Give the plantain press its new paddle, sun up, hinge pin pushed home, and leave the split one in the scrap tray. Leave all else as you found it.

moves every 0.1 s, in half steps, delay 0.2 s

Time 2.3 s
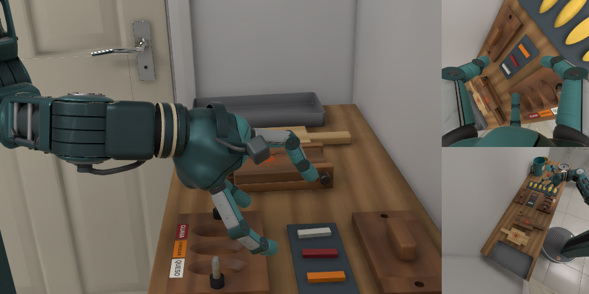C523 R511580392560577521424563484100t500442653i550529653m450529653e419550427

B507500524
B512500541
R503502503 B515501554
B518501564
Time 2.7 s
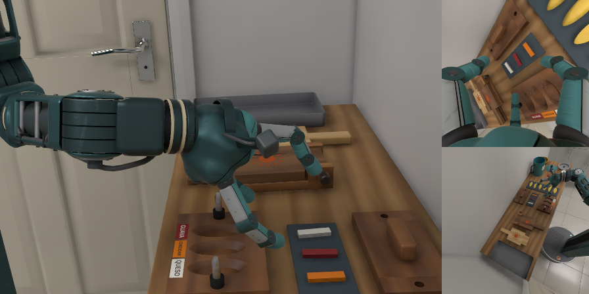C523 R514579397559577524425563481100t500442653i550529653m450529653e420550427

B520501570
R501500502 B521501572
B521501571
B519501565
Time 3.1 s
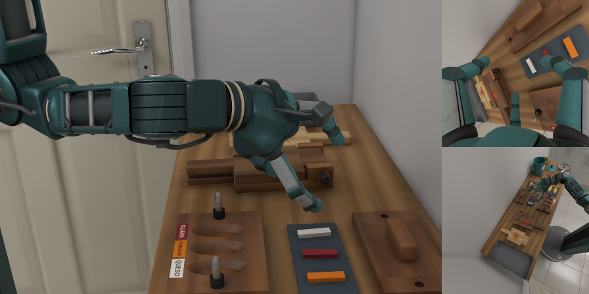C523 R527580419553577534430563467100t500442653i550529653m450529653e428550429

B516501556
B512501544
B508500529
R497498497 B504500512
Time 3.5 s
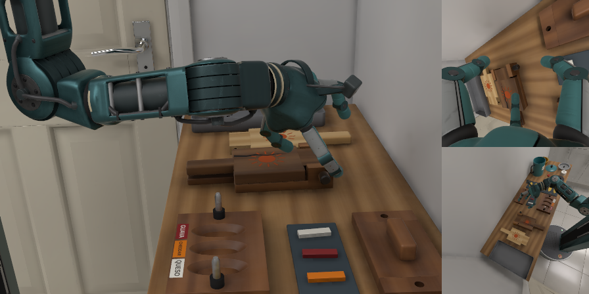C523 R535580441546577544437563455100t500442653i550529653m450529653e435550434

R497498495
hold
hold
hold
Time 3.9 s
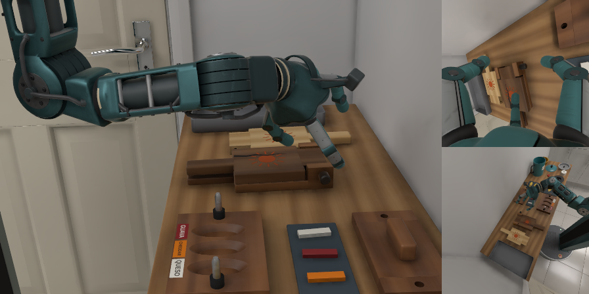C523 R535580445544577545439563452100t500442653i550529653m450529653e437550435

hold
hold
hold
R499504498t500502500i498499500m502499500
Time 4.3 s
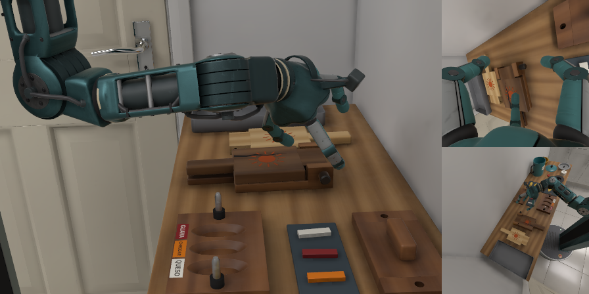C523 R535580445544577545439563452100t500442653i550529653m450529653e437550435

R499510498t500508500i494496500m506496500
R498514501t500511500i490494500m510494500
R498514501t500510500i490494500m510494500
R498516501t500511500i490494500m510494500
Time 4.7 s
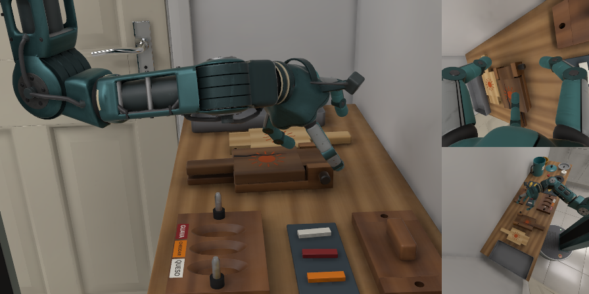C523 R535581445545577545439563452091t500447653i547527653m453527653e437550435

R499518498t500512500i490494500m510494500
R497518499t500512500i489494500m511494500
R499516498t500513500i489494500m511494500
R497518499t500512500i489494500m511494500
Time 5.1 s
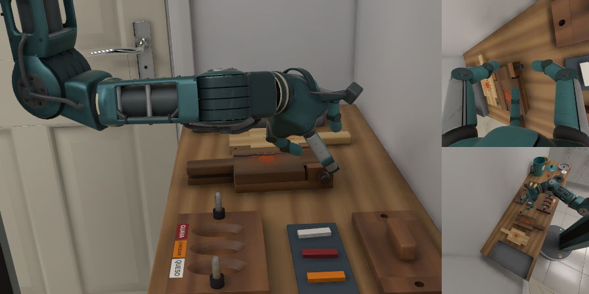C523 R535585445544577545439563452062t500462653i534520653m466520653e437550435

R500518500t500509497i489494496m511494496
R498518501t500502500i498499500m502499500
R498518501t500503499i496498499m504498499
R497518499t500515494i483490492m517490492
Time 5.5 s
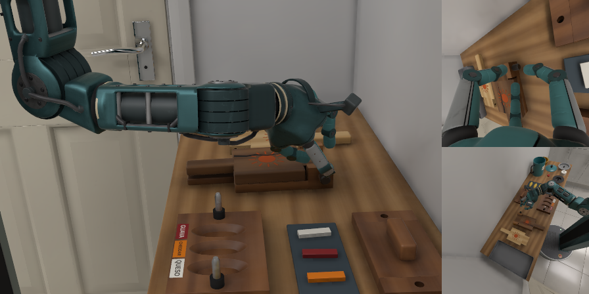C523 R535588445544577545439563452032t500476651i521512651m479512651e437550435

R499516498t500500501i500500501m500500501
R499514498
R499514498
R500512500
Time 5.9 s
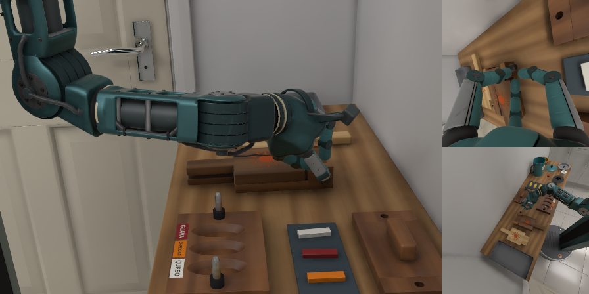C523 R534592444544577545439563452020t500481651i515509650m485509650e437550435

R500510500t500499500
R498510501
R497510499
hold
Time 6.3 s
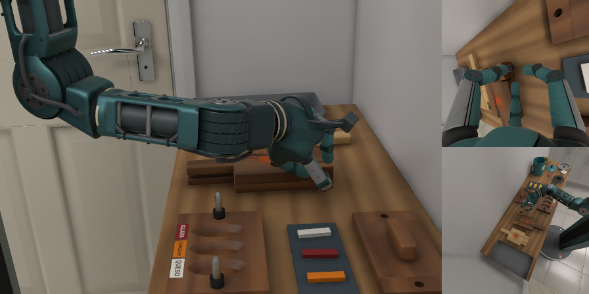C523 R534595444545577545439563452033t500475653i521512653m479512653e437550435

hold
hold
R509510509
R515520517
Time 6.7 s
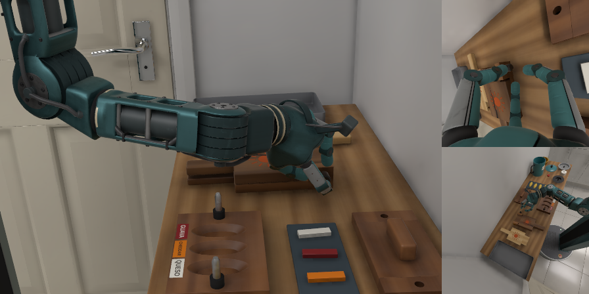C523 R534596444544577545439563452033t500475653i521512653m479512653e437550435

R516526521
R516526519
R516524519
R513522518
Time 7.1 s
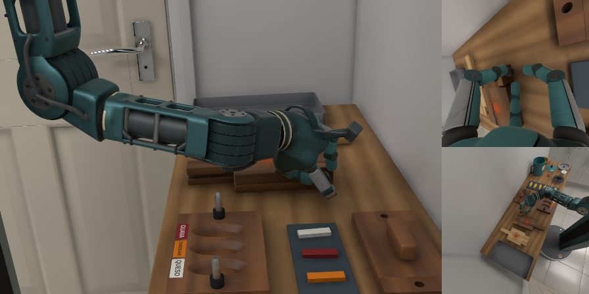C523 R537600448544577545439563452033t500475653i521512653m479512653e439550434

R508514512
hold
hold
hold
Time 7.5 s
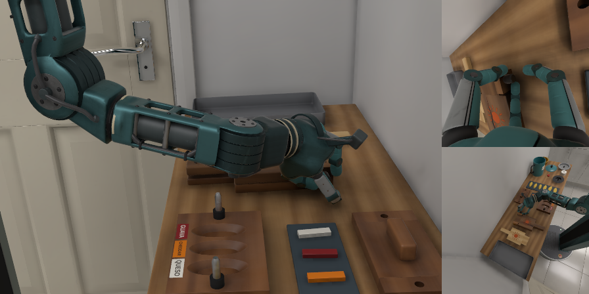C523 R539604451544577545439563452033t500475653i521512653m479512653e442550433

Rt500505500i495497500m505497500
hold
Rt500506500i495497500m505497500
Rt500503499i496498499m504498499
Rt500506497i492496496m508496496
Rt500507497i492495496m509495496
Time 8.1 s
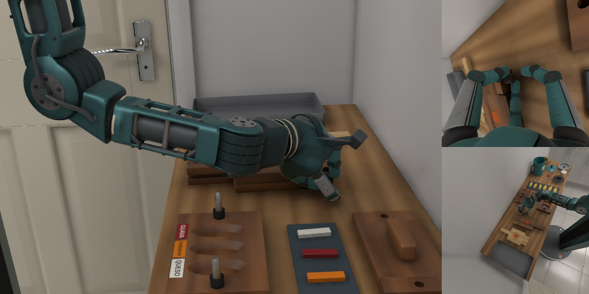C523 R539604451544577545439563452023t500480653i517510653m483510653e442550433

R500500491500502500500
R501498478497504499500
R500498467491506500500
R500498462487508500500
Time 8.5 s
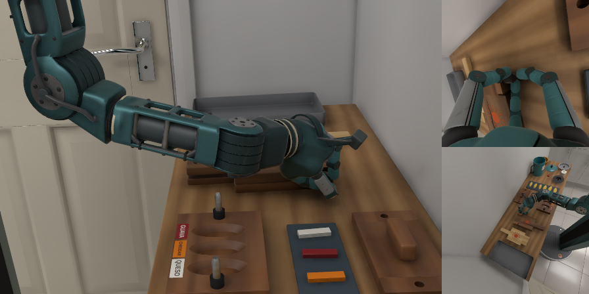C523 R539604450545577545439563453013t500483652i509505649m485509652e442550433

R500496458484510499500
R500496456482510499500
R501498455485508500500
R502500451488506499500
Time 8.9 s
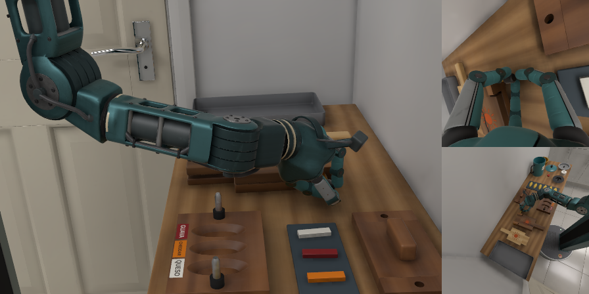C523 R539603442547580536436559451013t500483652i508505649m485509652e440550434

R503500450493504499500
R502500457
R502500471
hold
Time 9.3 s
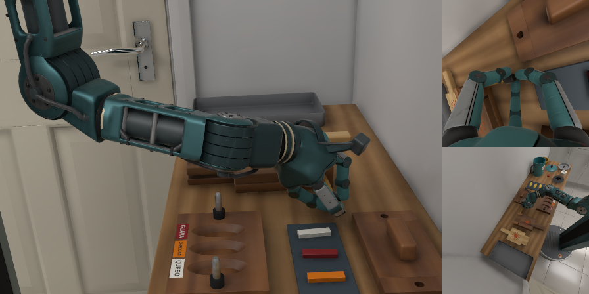C523 R539603431549583526434555449013t500483652i508505649m485509652e440550434

R501498497
hold
hold
Rt500503499m504498498
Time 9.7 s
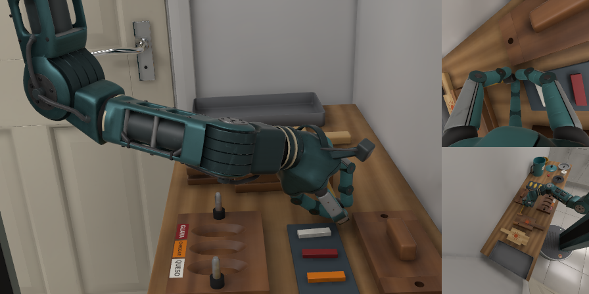C523 R539603427549583526434555449013t500483652i508505649m485509652e442550433

R500498500t500501500m501500500
Rt500499500i501501500m499500500
R498494501t500498500i502501500m499501500
R489478496t500498499i503502500m498501499
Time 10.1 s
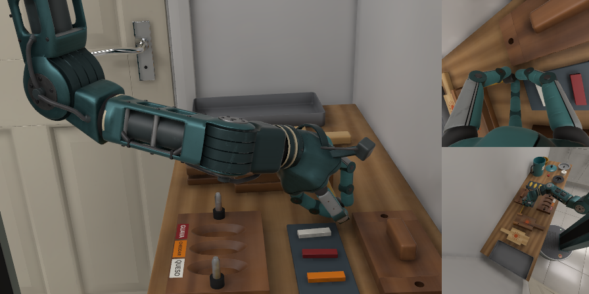C523 R539603427549583526434555449014t500482652i508505649m484509653e442550433

R481458491t500497499i503502500m498501499
R472444493495496498500t500492500i511506502m493504500
R469440503489488496500t500487501i516509503m488507501
R472454515484482494500t500483501i520511503m485509501
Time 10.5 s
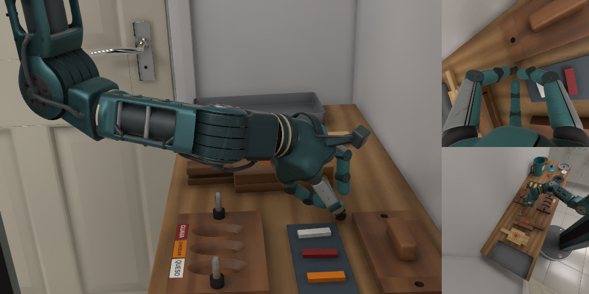C523 R537597426549583526434555449020t500478652i511507649m482510652e440550434

R479472525480478494500t500482500i520511502m484509500
R485486534477474493500t500482500i519511501m484509500
R487492535477474493500t500483500i518510501m484509500
R489494534479474492500t500483500i517510500m484509500
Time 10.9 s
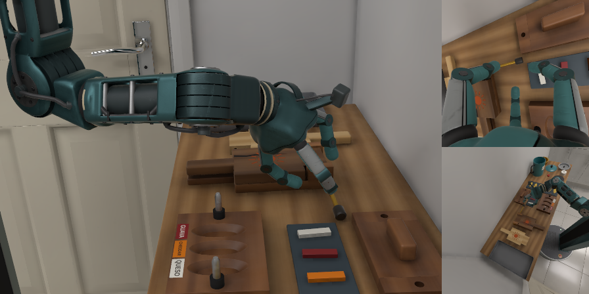C523 R531588430550584521445550433065t500457653i534520652m465520653e435550437

R487492535479474492500t500483500i516509500m484509500
R487494535479476492500t500483500i516509500m484509500
R488494536479476492500t500485500i515509499m484509499
R488494536479474492500t500487499i511506499
